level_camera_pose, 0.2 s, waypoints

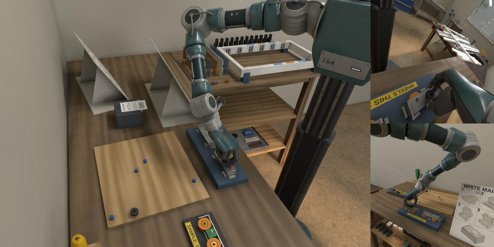R 176 690 712, 1 100 1, 80 0 -60, 26, tips 15 27 124, 24 69 125, 6 67 125, -11 43 56, -22 42 51. Base. Camera 754, 3 60 80, 100 -4 0
R544673428501600501580500440026t500500500i500500500m500500500r500500500l500500500 B500500500

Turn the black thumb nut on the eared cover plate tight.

R544673427501600501598499522027t500499500m500501500r500498503l500499503
